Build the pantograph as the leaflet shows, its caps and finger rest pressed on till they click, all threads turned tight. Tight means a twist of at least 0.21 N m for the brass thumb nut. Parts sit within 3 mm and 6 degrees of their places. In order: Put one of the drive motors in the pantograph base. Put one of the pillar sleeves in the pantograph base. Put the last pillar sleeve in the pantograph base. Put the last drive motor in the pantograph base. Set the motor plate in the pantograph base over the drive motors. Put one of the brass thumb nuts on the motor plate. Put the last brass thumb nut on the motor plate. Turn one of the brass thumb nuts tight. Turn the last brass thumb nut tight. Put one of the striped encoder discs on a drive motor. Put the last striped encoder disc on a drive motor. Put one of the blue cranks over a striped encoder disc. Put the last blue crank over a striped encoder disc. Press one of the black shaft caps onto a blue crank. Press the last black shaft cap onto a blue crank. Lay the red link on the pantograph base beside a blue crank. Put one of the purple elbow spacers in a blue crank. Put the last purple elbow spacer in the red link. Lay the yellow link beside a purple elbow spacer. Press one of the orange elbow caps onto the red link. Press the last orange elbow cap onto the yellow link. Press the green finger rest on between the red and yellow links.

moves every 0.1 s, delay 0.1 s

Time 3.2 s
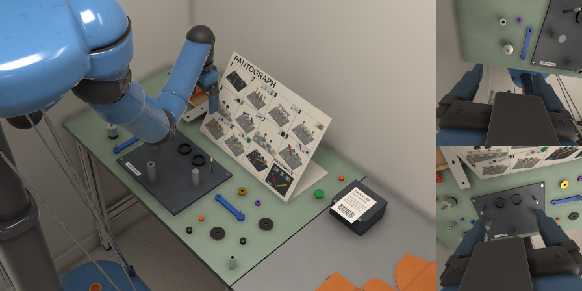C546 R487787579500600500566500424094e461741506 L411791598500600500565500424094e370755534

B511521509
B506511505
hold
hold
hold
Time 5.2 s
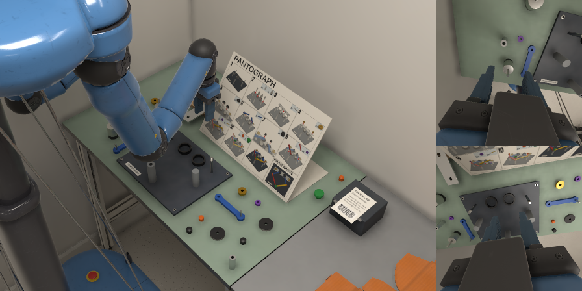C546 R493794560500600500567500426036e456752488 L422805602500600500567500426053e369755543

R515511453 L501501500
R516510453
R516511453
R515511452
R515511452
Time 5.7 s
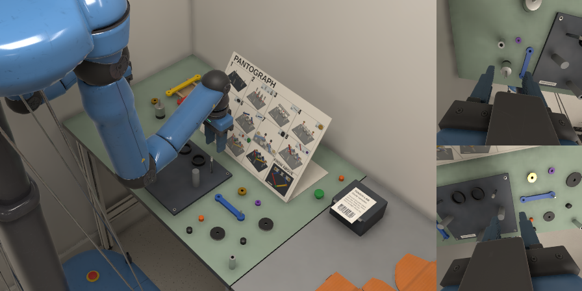C546 R502800530500600500567501426036e449755472 L423805602500600500567500426053e369755543

R516511453
R516511453
R516511453
R516511453
R516510453
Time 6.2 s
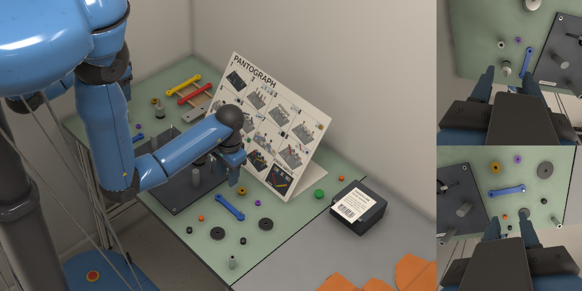C546 R510806507500600501567501426036e441755465 L423805602500600500567500426053e369755543

R516510452
R516511453
R515511454
R514509461
R512507468499501500500
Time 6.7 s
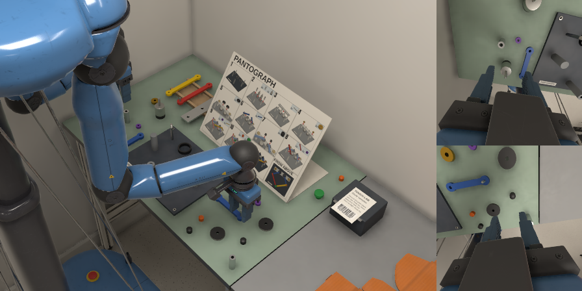C546 R518812481500600501567501426036e440755466 L423805602500600500567500426053e369755543

R508505478
R505503487
R503501494
hold
hold
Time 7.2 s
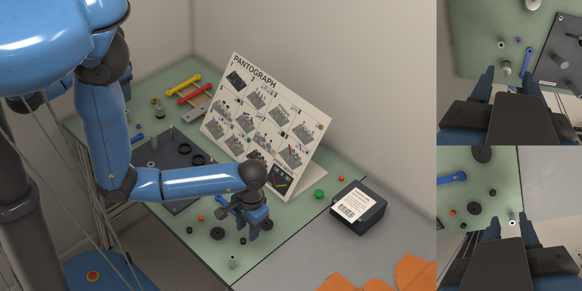C546 R521814472500600500567500425036e442755467 L423805602500600500567500426053e369755543

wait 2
B499500500
B491500500
B477500500
B467500500
B469500500
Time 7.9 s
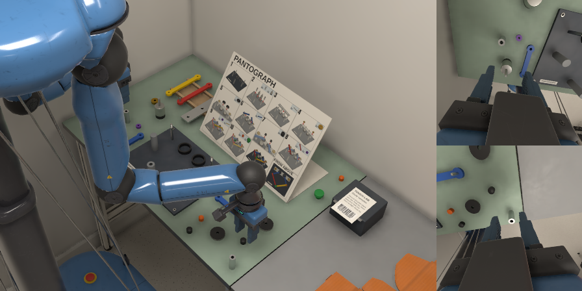C546 R518814469499600499567500425036e436755461 L419806599500600500567500426053e363755538

B481500500
hold
hold
hold
hold
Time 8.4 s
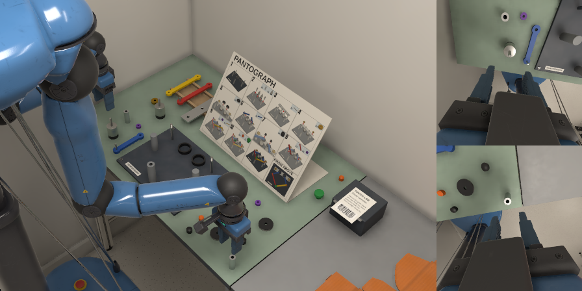C546 R512814464500600500567500425036e432755458 L414805593500600500567500426053e359755534

hold
hold
hold
hold
hold
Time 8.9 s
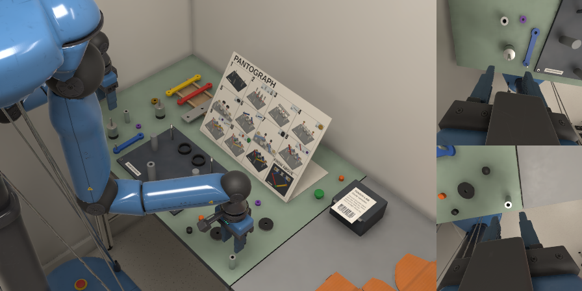C546 R511813462500600500567500425036e432755458 L412805592501600500567500426053e359755534

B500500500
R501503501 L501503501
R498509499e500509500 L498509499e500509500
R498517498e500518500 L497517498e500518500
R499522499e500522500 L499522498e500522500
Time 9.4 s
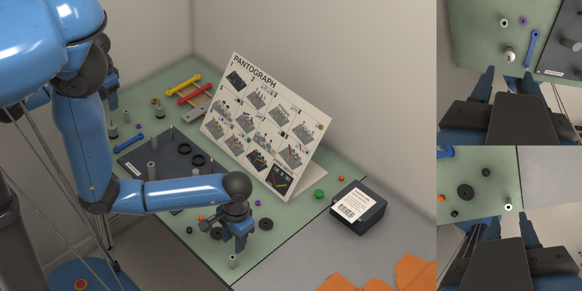C546 R511818463500600500567500425036e432759458 L413810593500600500567500426053e359759534

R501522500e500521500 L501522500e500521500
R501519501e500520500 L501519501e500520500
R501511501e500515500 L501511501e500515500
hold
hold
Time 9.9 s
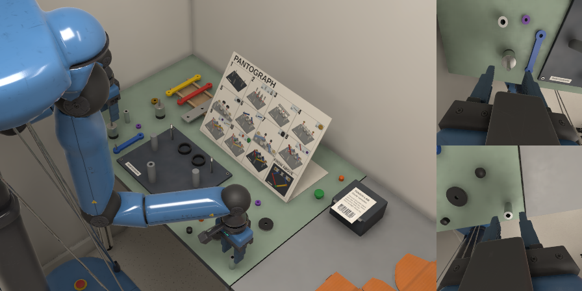C546 R512826463500600500567500425036e432768458 L413818593500600500567500426053e359768534

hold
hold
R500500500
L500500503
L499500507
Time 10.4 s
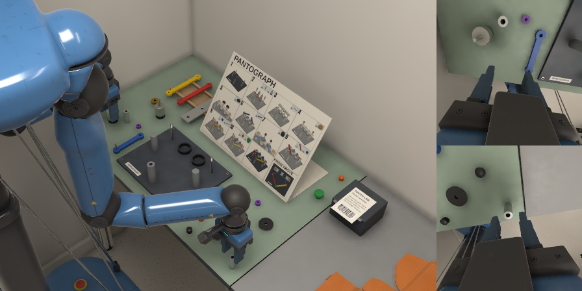C546 R511826463500600500567500425036e432767458 L413818593500600500567500426053e359767534

L497500514
L496500523
L496499527
L497500526
L497500521
